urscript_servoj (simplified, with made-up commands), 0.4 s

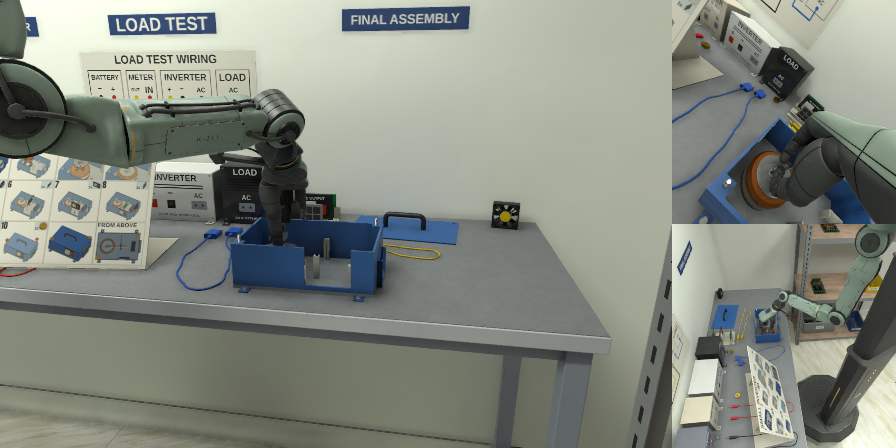R joints -24 0 90 30 -68 -56, 442 281 75, 0 0 -100, 27 96 0, 14, tips 19 33 149, 20 80 150, 8 52 90, -13 48 79. Torso joints 830. Base. Camera 320 -611 381, 24 92 -30, 97 -25 0
servoj([-0.4257, 0.0040, 1.5786, 0.5218, -1.1811, -0.9759])
rq_move(224)
set_thumb([0.019, 0.033, 0.149])
set_index([0.020, 0.080, 0.150])
set_middle([0.008, 0.052, 0.090])
set_ring([-0.013, 0.048, 0.079])
set_torso([0.830])
set_base([0.000, 0.000, 0.0000])

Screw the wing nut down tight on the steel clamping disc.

servoj([-0.4257, 0.0033, 1.5799, 0.5214, -1.1813, -0.9752])
rq_move(249)
set_thumb([0.019, 0.041, 0.149])
set_index([0.021, 0.071, 0.150])
set_ring([-0.013, 0.048, 0.080])
